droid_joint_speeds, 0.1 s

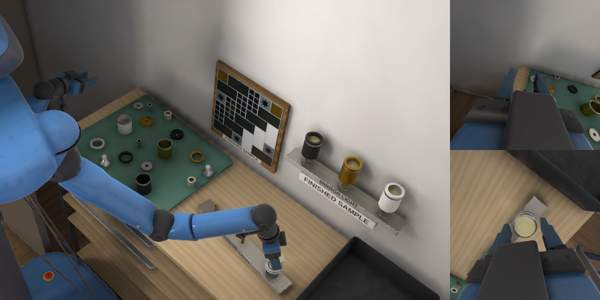R joints 53 42 73 2 -98 -6, 475 -717 129, 21 -21 -96, -72 -70 0, 63. L joints 7 -11 142 0 -60 0, 518 272 233, 94 12 -32, 12 -99 0, 42. Torso joints 680. Base. Camera -368 -1126 1573, 54 42 -73, 68 -73 8

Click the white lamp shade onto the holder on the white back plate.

[0.00, 0.06, 0.06, 0.00, -0.12, 0.01, 0.33, 0.00, 0.00, 0.00, 0.00, 0.00, 0.00, 0.56, 0.000, 0.000, 0.000, 0.00]
